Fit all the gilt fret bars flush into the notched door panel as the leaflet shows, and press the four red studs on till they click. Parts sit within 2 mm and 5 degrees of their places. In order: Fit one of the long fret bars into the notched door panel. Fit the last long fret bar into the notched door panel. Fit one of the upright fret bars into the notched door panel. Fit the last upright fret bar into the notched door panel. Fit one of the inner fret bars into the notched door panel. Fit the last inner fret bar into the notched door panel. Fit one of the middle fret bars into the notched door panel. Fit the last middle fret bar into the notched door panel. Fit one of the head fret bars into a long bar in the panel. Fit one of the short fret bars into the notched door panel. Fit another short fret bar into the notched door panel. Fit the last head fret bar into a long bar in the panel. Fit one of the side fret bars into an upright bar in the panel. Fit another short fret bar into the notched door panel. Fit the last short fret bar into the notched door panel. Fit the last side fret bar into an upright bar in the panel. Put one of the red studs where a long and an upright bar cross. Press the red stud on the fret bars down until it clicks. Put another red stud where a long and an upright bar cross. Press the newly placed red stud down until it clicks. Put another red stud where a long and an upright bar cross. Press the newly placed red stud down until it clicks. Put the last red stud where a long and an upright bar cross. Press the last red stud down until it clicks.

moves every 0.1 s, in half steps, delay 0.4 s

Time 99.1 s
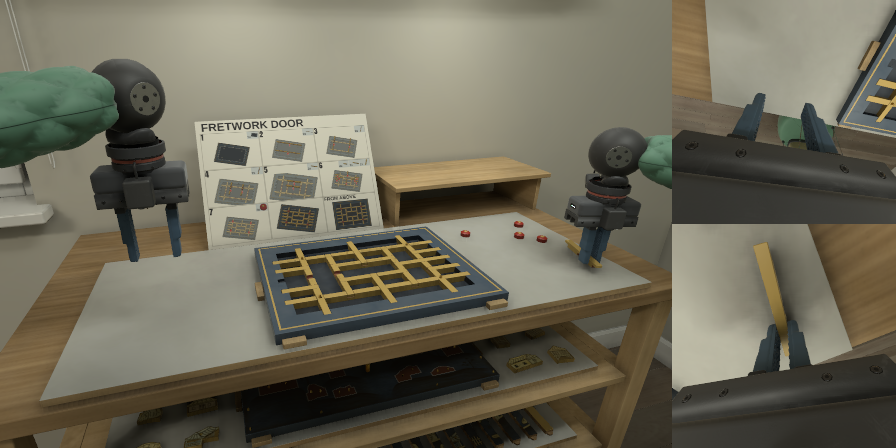C523 R625594431500600500600500500011e730553362 L435565380500600500596501528045e371523272

R406498487500464500500e437498571
R408496487500464500500e434502568
R408496486500464500500
R408496486500464500500
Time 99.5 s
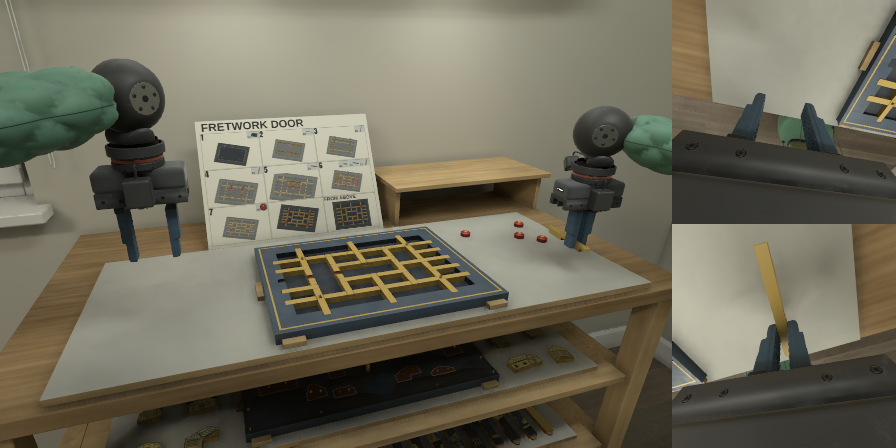C523 R612586430500600500598500519011e722553372 L435565380500600500596501528045e371523272

R406498487500464500500
R406498487501464502500
R410498488501464502500
R410498488500464500500e420502553
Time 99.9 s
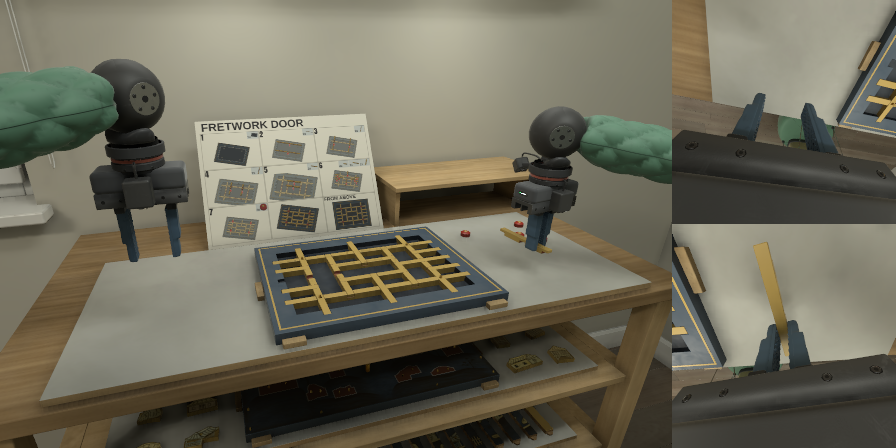C523 R590586427500600500588500548011e705553389 L435565380500600500596500528045e371523272

R408498487500464500500e414500552
R410496488500464500500e413500547
R412496487499464502500
R410496486501464502500
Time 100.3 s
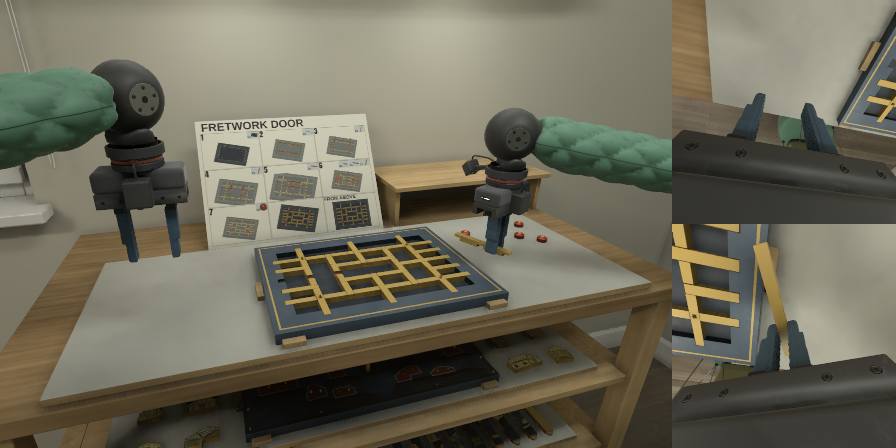C523 R571586425500600500574500567011e693554398 L435565380500600500596500528045e371523272

R410498488502462501500
R410498488500464500500
R410498488499464502500e406498529
R410498488501464502500e407498525
